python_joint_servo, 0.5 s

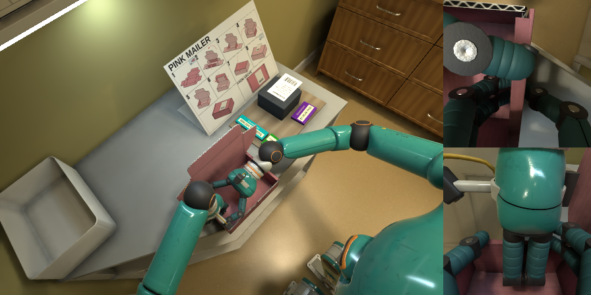R joints 70 31 -47 97 94 -36 41, 475 164 85, 2 97 -26, 99 1 12, 69, tips 0 -43 145, 12 42 147, -12 43 146. L joints 86 62 -57 110 82 -91 -23, 481 172 24, 1 -3 -100, -3 100 -3, 4, tips 0 11 145, 12 -10 145, -12 -10 145. Torso joints 387. Base. Camera 291 210 792, 40 -25 -88, -68 -73 -10
right.servo_j([1.223, 0.539, -0.822, 1.693, 1.643, -0.629, 0.708])
right.gripper.move(0.069)
right.move_thumb(0.000, -0.043, 0.145)
right.move_index(0.012, 0.042, 0.147)
right.move_middle(-0.012, 0.043, 0.146)
left.servo_j([1.501, 1.088, -0.998, 1.924, 1.424, -1.587, -0.395])
left.gripper.move(0.004)
left.move_thumb(0.000, 0.011, 0.145)
left.move_index(0.012, -0.010, 0.145)
left.move_middle(-0.012, -0.010, 0.145)
torso.move(0.387)
base.move(0.000, 0.000, 0.000)

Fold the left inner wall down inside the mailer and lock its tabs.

right.servo_j([1.250, 0.646, -0.810, 1.789, 1.652, -0.661, 0.809])
right.gripper.move(0.114)
right.move_thumb(0.000, -0.068, 0.145)
right.move_index(0.012, 0.061, 0.147)
right.move_middle(-0.012, 0.066, 0.146)
left.servo_j([1.502, 1.088, -0.997, 1.927, 1.426, -1.587, -0.393])
left.gripper.move(0.000)
left.move_thumb(0.000, -0.010, 0.133)
left.move_index(0.012, 0.008, 0.136)
left.move_middle(-0.012, 0.006, 0.137)
